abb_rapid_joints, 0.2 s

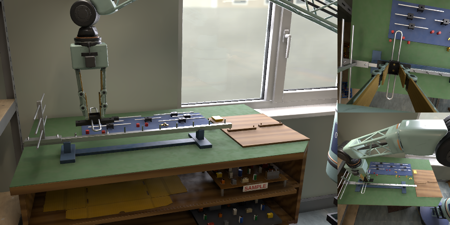R joints 12 61 55 0 65 76, 1030 -223 951, -2 0 -100, -100 -2 2, 39. Torso joints 157. Base. Camera 1046 933 1293, -23 -93 -29, -97 24 0
MoveAbsJ [12.5,61.2,55.4,-0.3,64.6,76.3], vmax, fine, tool0;
g_MoveTo 39.1;
Set_torso [157.1];
Set_base [0.0,0.0,0.0];

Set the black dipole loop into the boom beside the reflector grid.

MoveAbsJ [12.3,62.1,53.7,0.0,64.3,76.2], vmax, fine, tool0;
g_MoveTo 29.7;
